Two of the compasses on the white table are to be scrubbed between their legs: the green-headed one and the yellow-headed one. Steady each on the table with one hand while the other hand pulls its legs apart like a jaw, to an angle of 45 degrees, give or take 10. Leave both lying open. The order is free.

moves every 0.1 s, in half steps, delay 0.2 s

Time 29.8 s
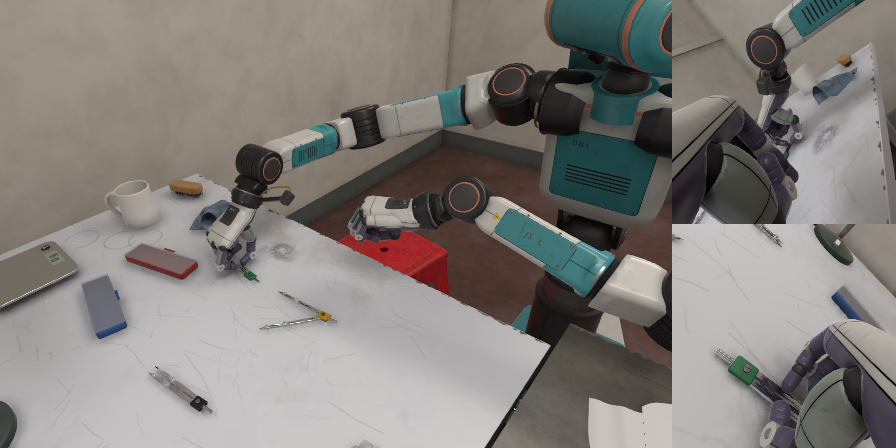C533 R441637428500600500433500426000t518535605i519559604m507533573r492529566l483531559e511594508 L505618420454588516584548475000t522455580i518451619m506464587r491468578l480468571e608603353

R535490496
R543494498
R545496498
R545500498
R545502496
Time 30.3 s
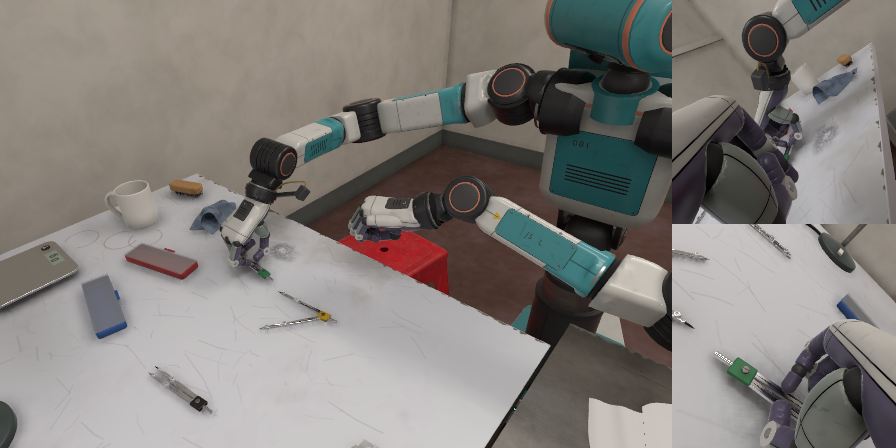C533 R451635427500600500433500426000t518535604i519558604m507533573r492529566l483531559e512591514 L505618420454588516584548475000t522455580i518451619m506464587r491468578l480468571e608603353

R541504497
R535506498
R524508500
R514508499
R506508499
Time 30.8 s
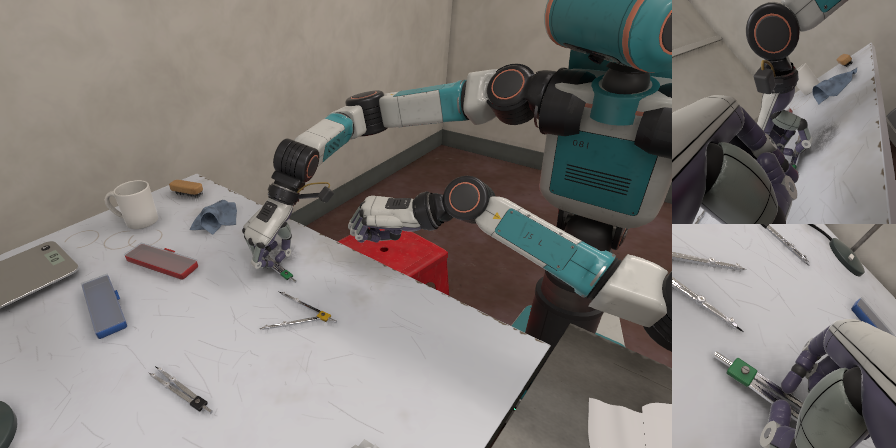C533 R461636427500600500433500426000t518535604i519558604m507533573r492529566l483531559e514589519 L505618420454588516584548475000t522455580i518451619m506464587r491468578l480468571e608603353

R502508500
R500506500
R500502500
hold
hold
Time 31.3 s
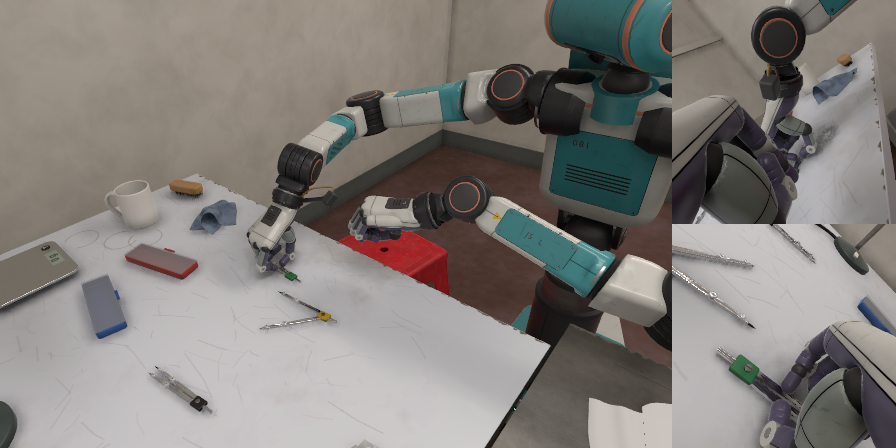C533 R461638427500600500433500426000t518534604i519559604m507533573r492529567l482531558e514590519 L505618420454588516584548475000t522455580i518451619m506464587r491468578l480468571e608603353

Rt499501499i500498499r500500499
Rt500501500i500499500r500500501l501500500
Rt500499500i500501500r499500500l499500500
Rr500500499l499500500
Rt500498500i500502500r500500499l501500500
Rt500498500l501500500
Rt500495501i499506501m500500501r500500501l501500501
Rt500492500i499509502m500501507r499501505l499501504
R502498502t499493500i498508501m499502508r499501506l500500505
Rt499497499m499503508l500499506
Rm499502507r500501503l500501507
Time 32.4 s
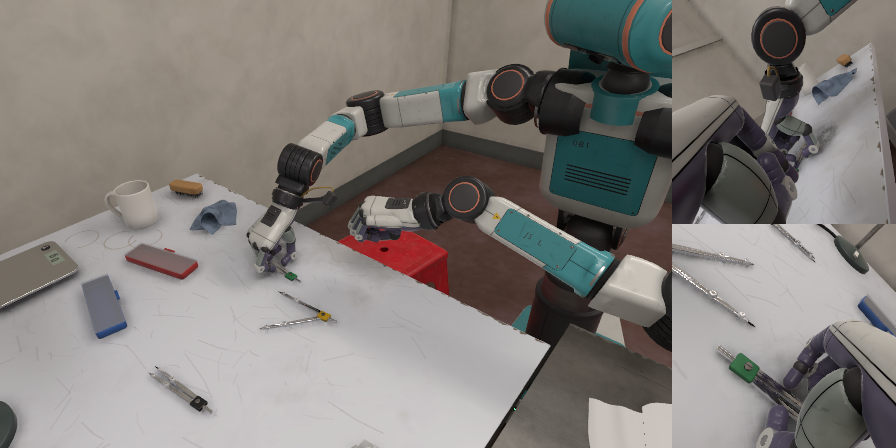C533 R462638427500600500433500426008t518527605i518566605m507533577r492529570l483531561e515589519 L505618421454588516584548475000t522455580i518451619m506464587r491468578l480468571e608603353

Rr500501503
Rm500501504r500501503l500502504
Rr500501503
R500498498l500501502
R500498500l500500502
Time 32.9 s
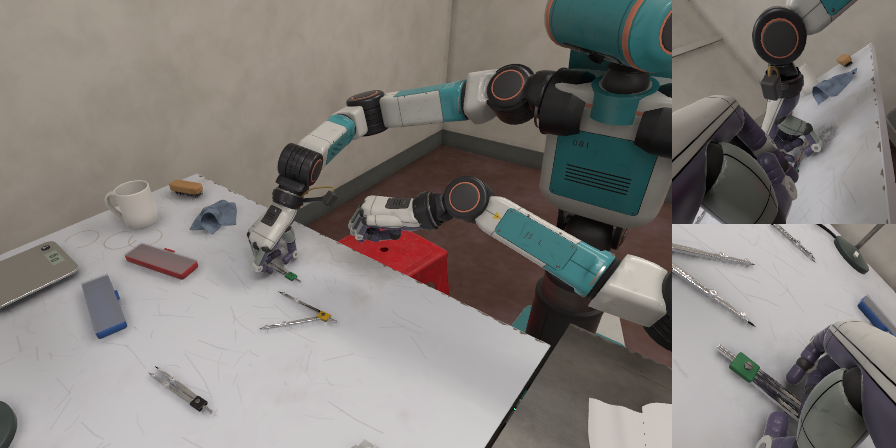C533 R461638427500600500433500426012t517526604i517569605m506536586r492531576l482532568e514589519 L505618420454588516584548475000t522455580i518451619m506464587r491468578l480468571e608603353

hold
R502494500
R502484500
R500472500
R500458500
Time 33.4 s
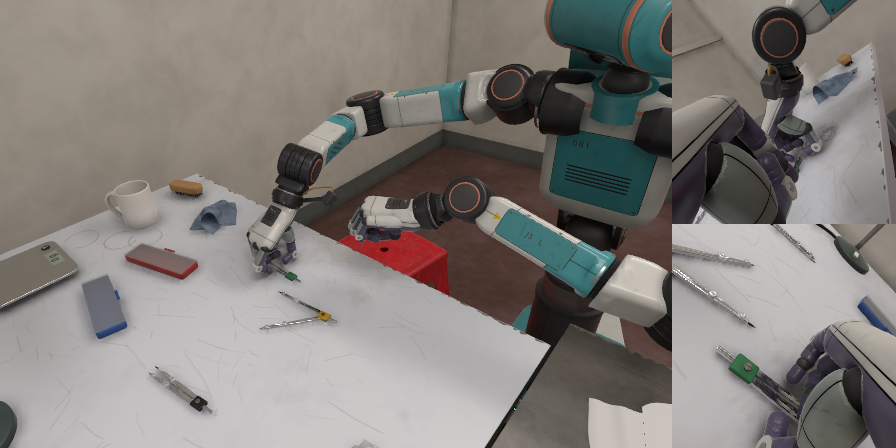C533 R462638427500600500433500426012t517526604i517569605m506536587r492531578l482532570e514589519 L505618420454588516584548475000t522455580i518451619m506464587r491468578l480468571e608603353

R500454500
R502454500
R502466500
hold
R502496502
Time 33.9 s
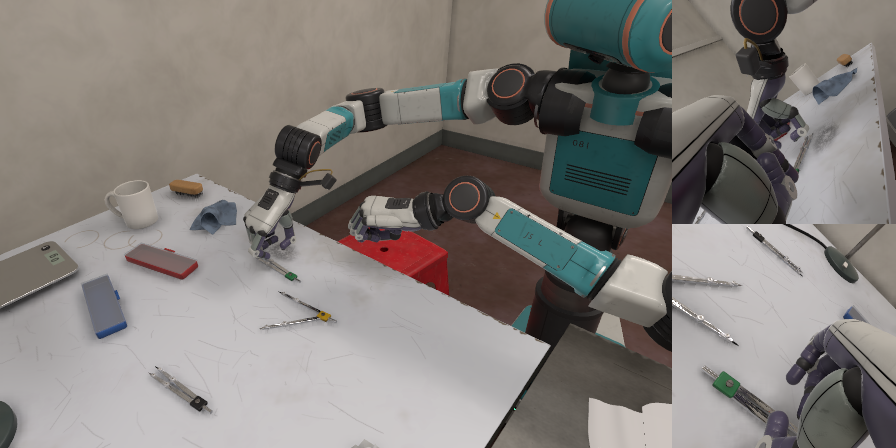C533 R461627427500600500433500426012t517526604i517569605m506536587r492531578l482532570e514587519 L505618420454588516584548475000t522455580i518451619m506464587r491468578l480468571e608603353

hold
hold
hold
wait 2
R498500502
hold
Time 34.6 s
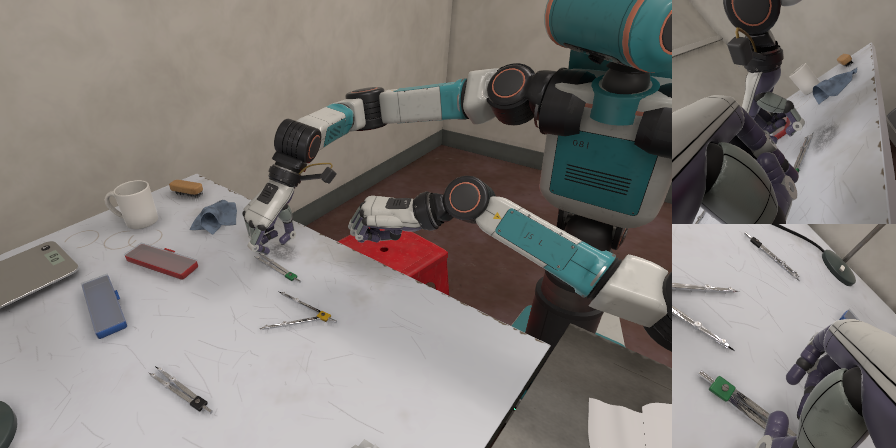C533 R461626427500600500433500426012t517526604i517569605m506536587r492531578l482532570e514587519 L505618420454588516584548475000t522455580i518451619m506464587r491468578l480468571e608603353

R500500498
hold
R502498500
Rt513507503i500506504m500502503r499500501
Rt536523501i497533507m498523527r498506515l500501505
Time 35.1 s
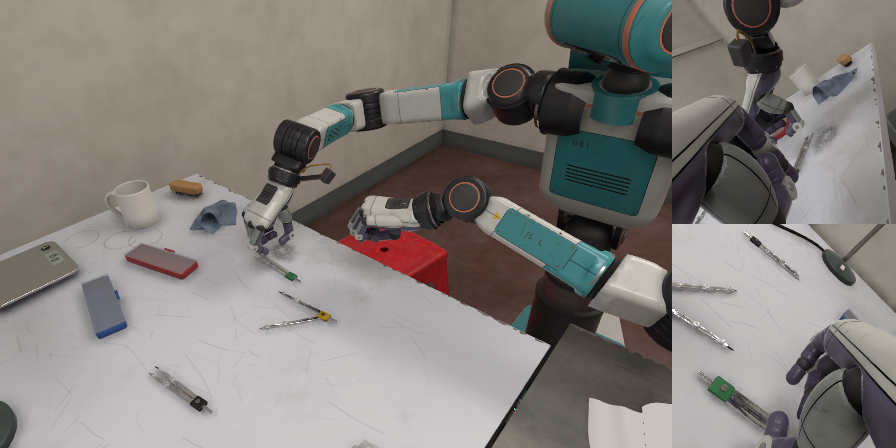C533 R461626427500600500433500426012t517526604i517569605m506536587r492531578l482532570e514587518 L505618420454588516584548475000t522455580i518451619m506464587r491468578l480468571e608603353

Rt546541491i503555498m496572535r493546539l492520526
Rt535554476i508554488m498598512r493585530l482556530
Rt508555470i508537481m500586483r494594500l479579507
Rt493538476i507515489l486566486
Rt490518487i504506495m501510492l493527487
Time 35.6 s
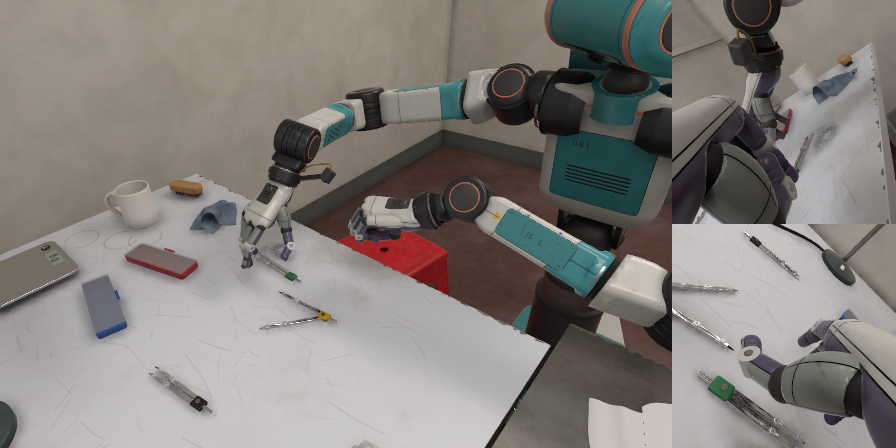C533 R461626427500600500433500426034t571584586i523632600m503632613r484610615l465584602e514587518 L505618420454588516584548475000t522455580i518451619m506464587r491468578l480468571e608603353

Rt491503500i499492508m500493506r499509492l498507493
Rt494489509i492465524m500463521r500487509l499496503
Rt489474513i491435526m500418510r503438518l505469515
Rt479462508i495429514m502407481r506409498l515434506
Rt468456496i500449501r507419471l519429484
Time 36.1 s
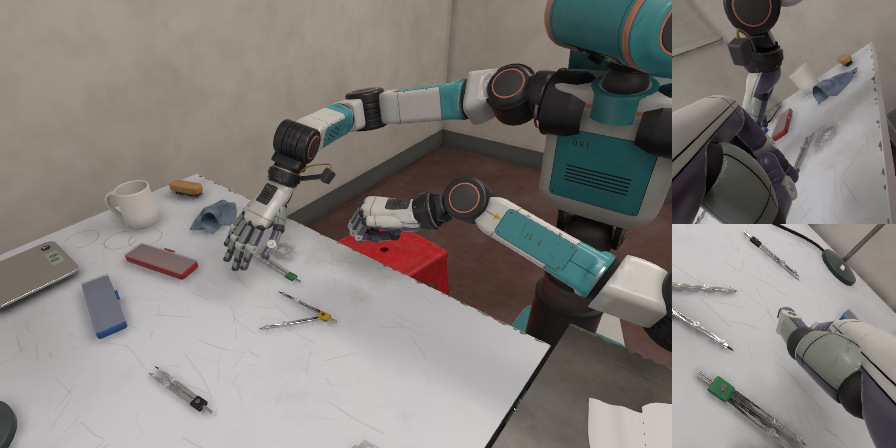C533 R461626427500600500433500426000t551584586i517589622m503583623r485596617l463595599e514587519 L505618421454588516584548475000t522455580i518451619m506464587r491468578l480468571e608603353

R500500500l512451470 L500500500
R500500498t486484496i501490497r502484477l508482480 L500498498
Rt494495496i500497499m500496492r502495489l505496492
Rt497498498l502499495 L498500498
R499498506495502503500i500498499 L484504501e489492504
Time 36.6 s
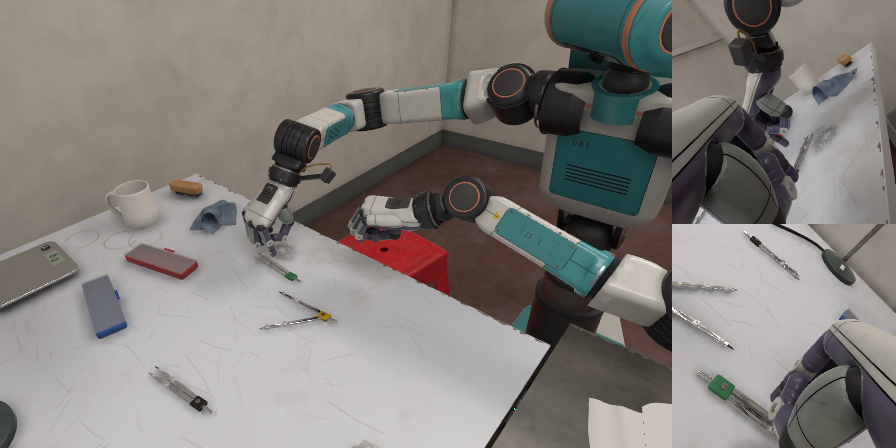C533 R461626427500600500433500426000t523547582i518551619m506539592r491532581l480533575e514587518 L505618420454588516584548475000t522455580i518451619m506464587r491468578l480468571e608603353

R496496509493502507500t499499499 L463506504e477488514
R493496515488504510500 L440510506e464486528
R490498521485506514500i500498500 L426514505500502502500
R490498523483506515500 L414516505498502502500e448464541
R490496521483506517500 L408518502e441448546
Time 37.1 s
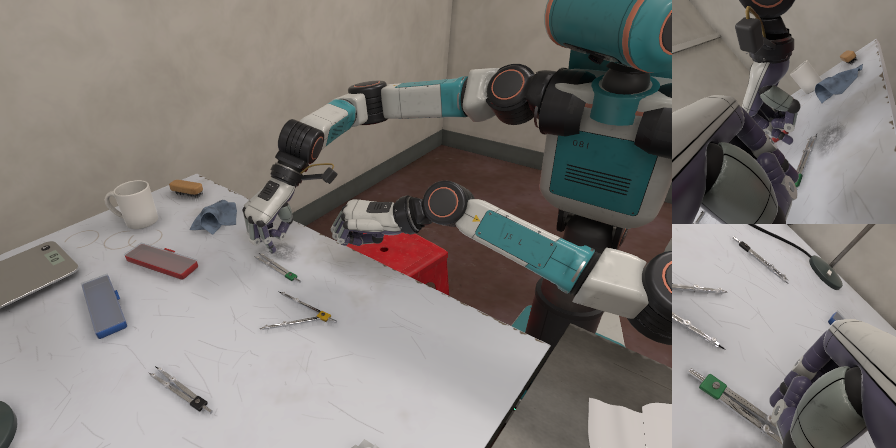C533 R459626430491599490431487429000t521545580i518548619m506537588r492532578l481532571e516582525 L490621421454587516583548474000t522455580i518451619m506464587r491468578l480468571e601600358

R490496521485506516500i500501500 L414516503
R493498517486504512500 L426514503
R494498513488502510500i500501500 L445508500
R497498508493502507500 L462504499
R499498504 L480502500
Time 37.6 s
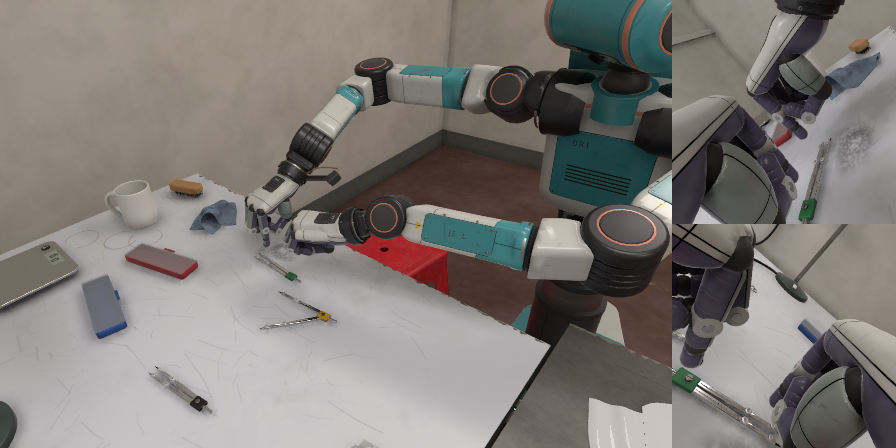C533 R456625434479595479431470434000t521545580i518549619m506537588r492532578l481532571e520572532 L472624421455588516583548473000t522455580i518450619m506464587r491468578l480468571e587590372

hold
hold
R500500500 L500500500
L500500502500502500500
R502498502500500502500
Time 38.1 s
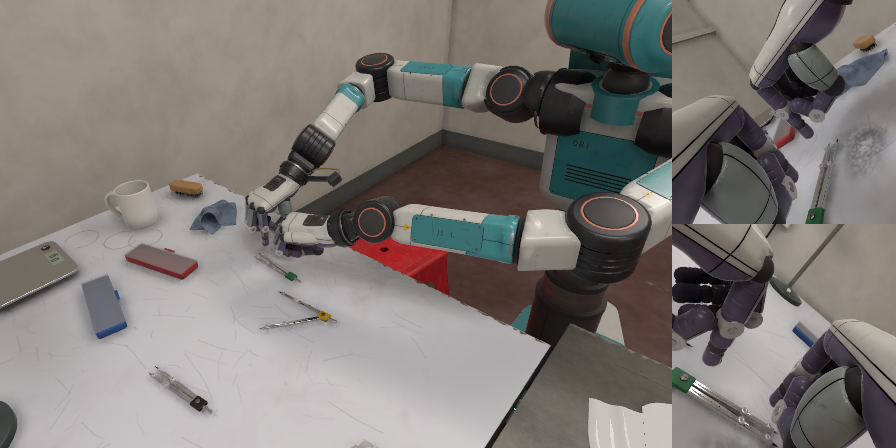C533 R456625434478595478431469435000t521545580i518550619m506537588r492532578l481532571e521571532 L469625421454587516583548473000t522455580i518450619m506464587r491468578l480468571e586589374

hold
hold
hold
R500498498 L502498498
R498506500 L500508500
R491520506 L493526505500498500500
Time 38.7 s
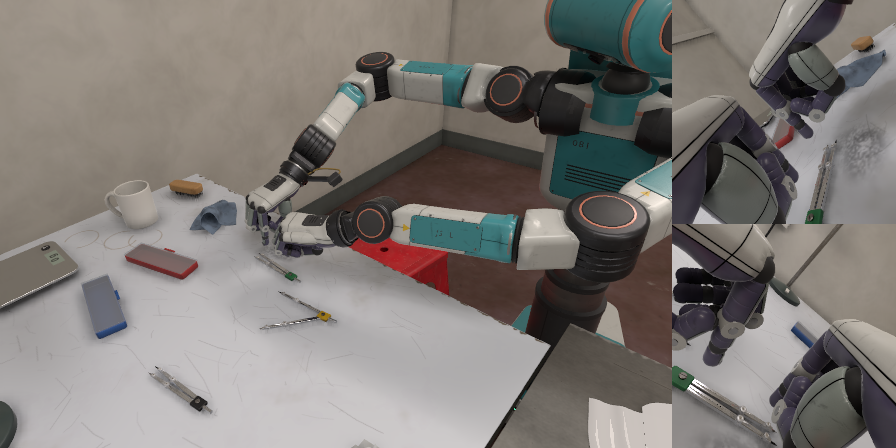C533 R456625434477595478431468435000t521545580i518550619m506537588r492532578l481532571e521571533 L469625421454588516583548473000t522455580i518450619m506464587r491468578l480468571e586589374

R488528510 L488538510
R490528508 L490536508
R495522505 L495528505
R500516502 L498522502
R500510500 L500518502
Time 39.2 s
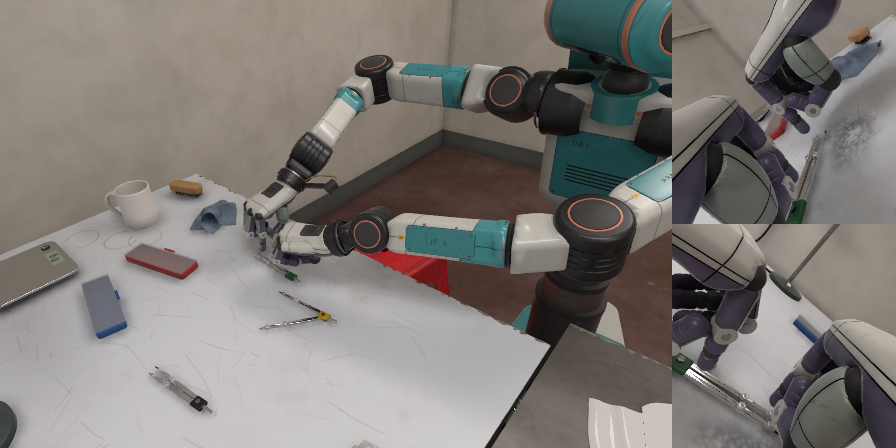C533 R454631436477595478431468435000t521545580i518550619m506537588r492532578l481532571e520573532 L467633422454588516584548474000t522455580i518450619m506464587r491468578l480468571e584593379

R500506500 L500518500
L502516498
L502516502500498498500
R498502500 L500516502
R498500500 L500516500
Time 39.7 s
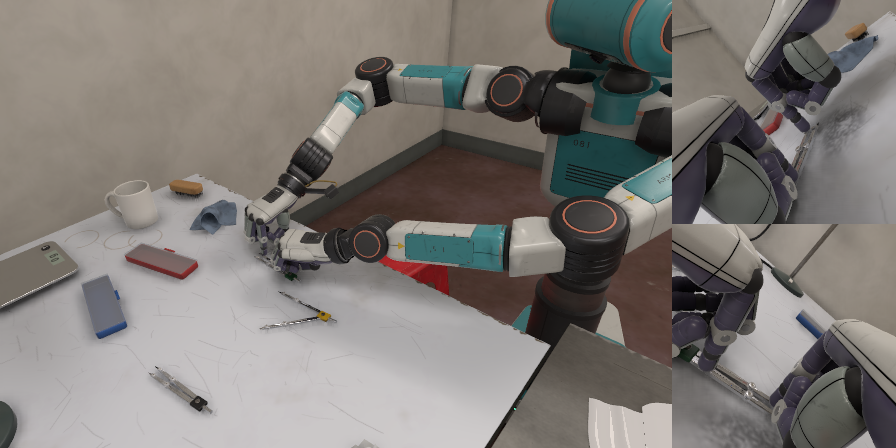C533 R454633436477595478431468435000t521545580i518550619m506537588r492532578l481532571e520574532 L467635423453587516583549474000t522455580i518449620m506464587r491468578l480468571e584594380

hold
hold
R498504500 L500516498i500502499
R498510500
R500514502 L500516500
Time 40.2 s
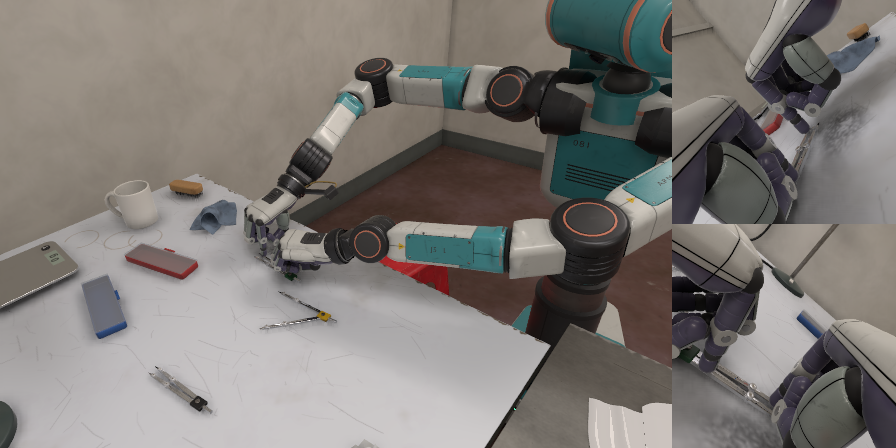C533 R454633436477595478431468435000t521545580i518550619m506537588r492532578l481532571e520575532 L467635423453587516583550475000t522455580i518449620m506464587r491468578l480468571e584595380

R500510502
R496506499 Li501503499
R492506497
R489504492500496498500 Li501504499
R484504487500490498500
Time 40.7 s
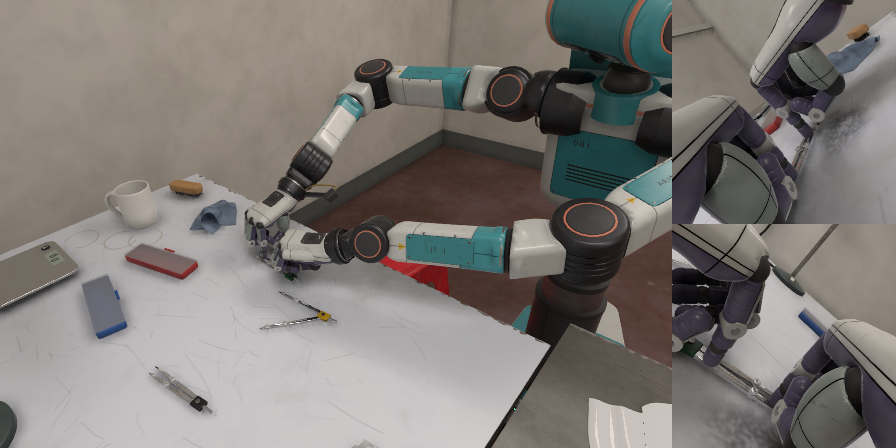C533 R453635436477595478431468435000t521545580i518549619m506537588r492532578l481532571e520576531 L467635423453587516583550475000t522455580i518449620m506464587r491468578l480468571e584595380

R479502480500486500500 Li500504499
R478500474500484500500 L500516500i500504498
R479500470500480500500
R479500468498480500500 L500516498i501505498
R483502469498480502500
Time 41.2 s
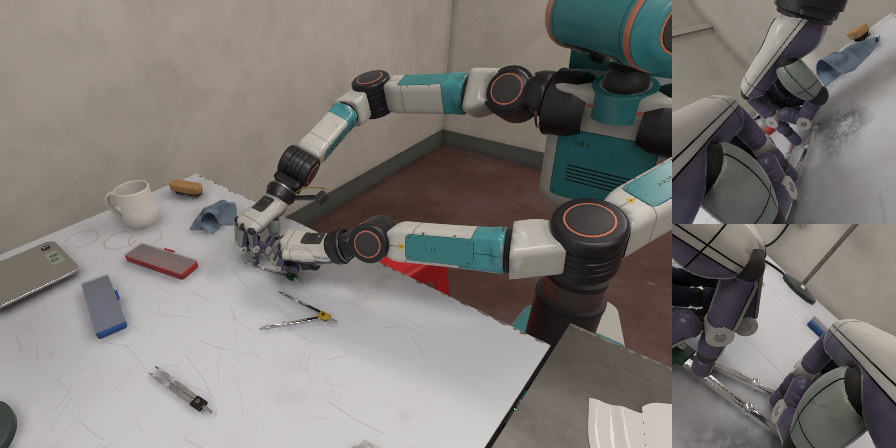C533 R449636430481595475439469427000t521545580i518549619m506537588r492532578l481532571e517584526 L467635423453587516583550475000t522455580i517449620m506464587r491468578l480468571e585595380

R487502471500482502500
R490500476500486500500 Li501506498
R493500481500488500500 Li500502499
R496500489500492500500 Li500503499
R499500494500496500500 Li501506498
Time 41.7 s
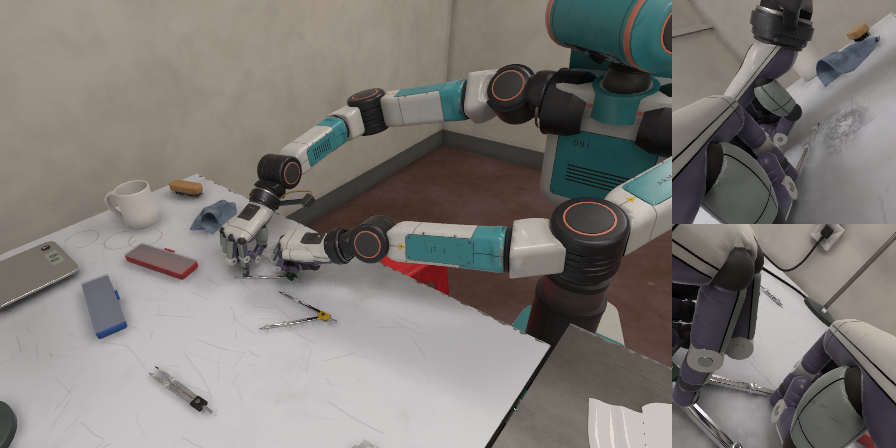C533 R446636422485595471452468418000t521545580i518549619m506537588r492532578l481532571e514591518 L467635423453587516583550474000t522455580i518449619m506464587r491468578l480468571e584594380

R499500494 Li500503499
L500516498i501505498
Li501507497
Li501505498
R500498502 L500514498
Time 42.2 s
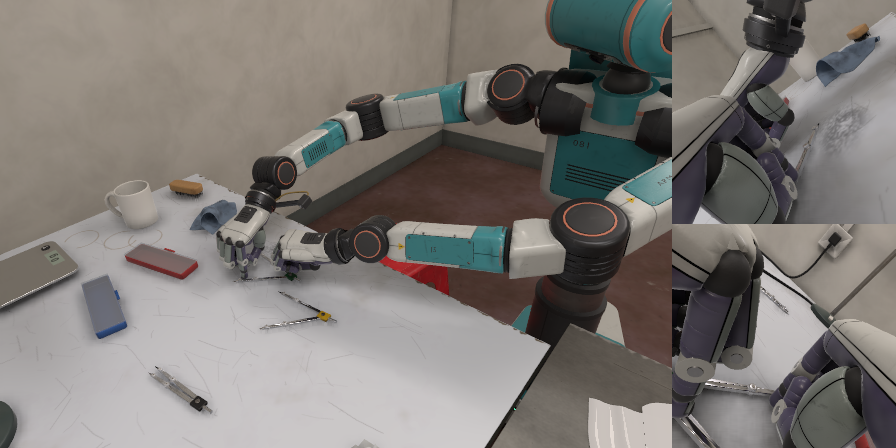C533 R445635421486595471454468417000t521545580i518550619m506537588r492532578l481532571e514592517 L467635423453587516583550474000t522455580i518450619m506464587r491468578l480468571e584595380

R499488504 L500500498i501505498
R499476504 L500482498i501506497
R501470504 L502468498i501506497
R503468505 L508458499i500502500
R507460507 L521452498i499497502
R512454510 L534444490i499495502
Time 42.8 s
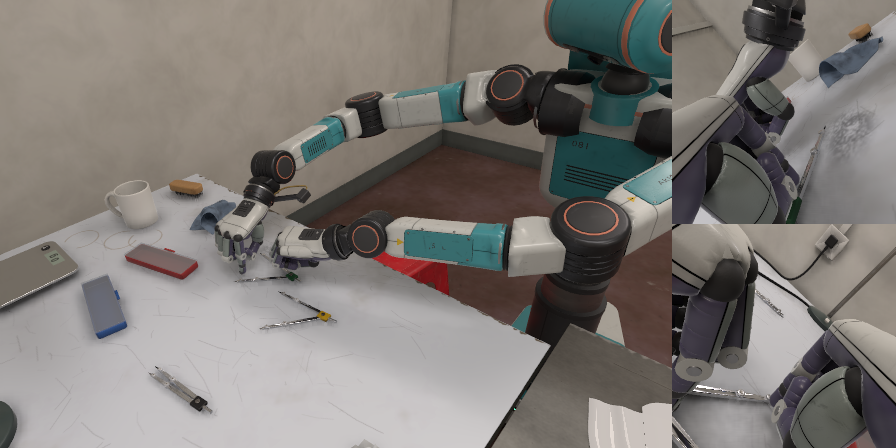C533 R445630422485595471454468417000t521545580i518550619m506537588r492532578l481532571e514589519 L467630423454587516584548474000t522455580i519456617m506464587r491468578l480468571e585592378

R521446518 L552444481
R530446528 L567448479500500502500e542484426
R536454535 L575456479e546476425
R537460541 L578462482502502500500e549484432
R536464539 L570466484e544492445
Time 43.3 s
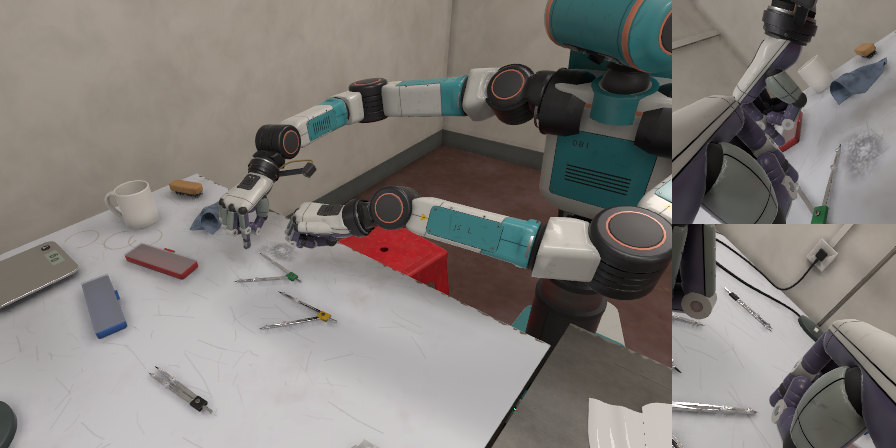C533 R451617427485595471454468417000t521545580i518550619m506537588r492532578l481532571e518578528 L480617419453587515583549475000t522455580i518451619m506464587r491468578l480468571e594588361

R531468532 L559468486e538492456
R522474524 L544476492500500500500e528490470
R513480517 L530482493e518492481
R506490509 L515490497
hold
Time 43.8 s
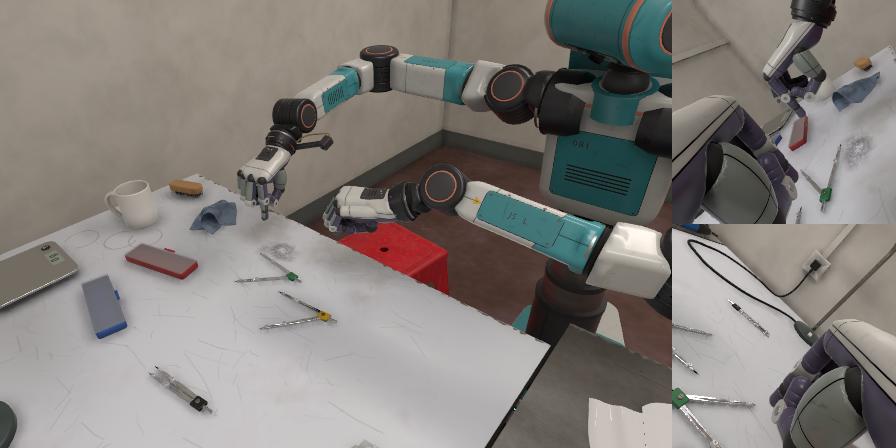C533 R458608436485595471454468417000t521545580i518550619m506537588r492532578l481532571e524564536 L496608415453587516583550475000t522455580i518451619m506464587r491468578l480468571e603587350

R500498500
L500500502
R500500502 L500500502
hold
hold
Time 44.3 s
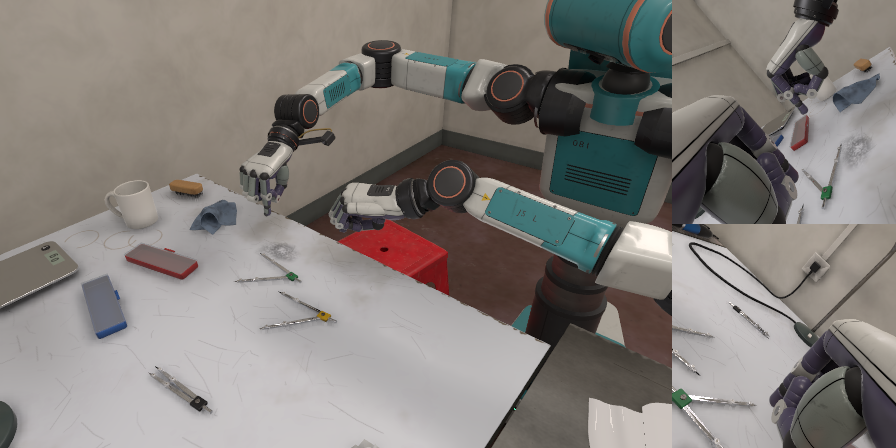C533 R459608436486595471454468417000t521545580i518550619m506537588r492532578l481532571e524564536 L497608415453587516583550475000t522455580i518451619m506464587r491468578l480468571e604586350

hold
hold
R500498500
R500498498
hold
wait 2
